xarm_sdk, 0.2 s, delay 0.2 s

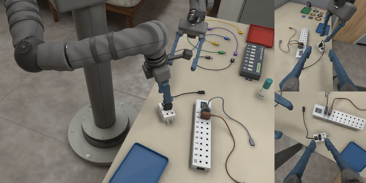R 557 39 125, 6 25 -97, 96 -26 0, 34. L 495 151 166, 51 -64 -58, -79 -62 -1, 67. Camera 1015 -341 762, -59 35 -73, 50 86 0
right.set_servo_cartesian([556.9, 38.7, 124.8, -179.8, -14.8, 74.7])
right.set_gripper_position(231)
left.set_servo_cartesian([494.9, 150.7, 166.4, -179.5, -54.6, -52.1])
left.set_gripper_position(459)

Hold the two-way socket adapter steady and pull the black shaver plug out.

right.set_servo_cartesian([557.1, 41.4, 117.2, -180.1, -15.2, 74.8])
left.set_servo_cartesian([496.9, 145.4, 163.7, -179.5, -53.9, -52.3])
